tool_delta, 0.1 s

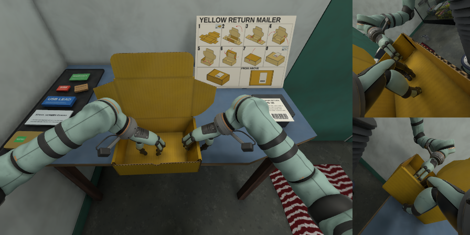R 63 458 280, -16 99 -1, -99 -16 -1, 28, tips 12 23 103, 12 63 105, 3 64 105. L -80 469 274, 3 100 1, -100 3 -7, 27, tips 13 -19 104, 18 -58 105, 4 -59 105. Base. Head 0 35. Camera 1285, 0 74 67, 100 0 0

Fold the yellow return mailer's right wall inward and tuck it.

R499497503501500500498t501498501i503497499m501497499 L500501505500500500508t500508501i500500500m500500500 B500500500
